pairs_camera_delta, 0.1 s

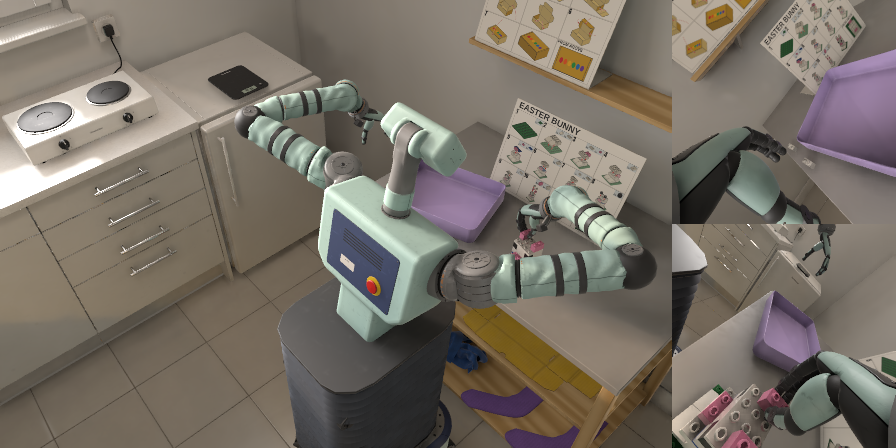R 524 22 1608, 6 73 68, -48 -57 66, 11, tips 13 26 104, 17 49 105, 3 49 105. L 125 -273 1830, 5 72 70, -88 36 -32, 72, tips 13 3 104, 17 -81 105, 3 -82 106. Base. Camera 1298, -5 -72 -70

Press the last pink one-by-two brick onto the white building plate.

R: position x=+0 y=+3 z=+2 grip=-11 thumb thumb_x=+1 thumb_y=+15 thumb_z=-5 index index_x=+0 index_y=-9 index_z=-3 middle middle_x=+0 middle_y=-4 middle_z=-2 | L: position x=+0 y=+0 z=+0 rotation rx=+0.0 ry=+0.0 rz=+0.0 grip=+1 thumb thumb_x=+0 thumb_y=+0 thumb_z=+0 index index_x=+1 index_y=+0 index_z=+1 middle middle_x=+0 middle_y=+1 middle_z=+0 | base forward=+0 left=+0 turn_left=+0.0
